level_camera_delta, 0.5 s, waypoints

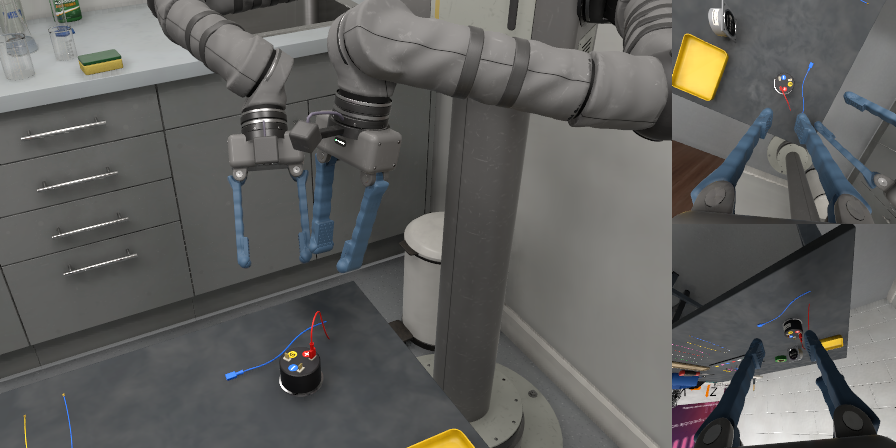R -97 528 734, 7 78 -62, 99 1 12, 64. L -14 476 667, -19 97 -16, -65 0 76, 36. Camera 647, -2 55 84, 100 3 0

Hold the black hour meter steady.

R494540454478480495500 L468539478494427504500
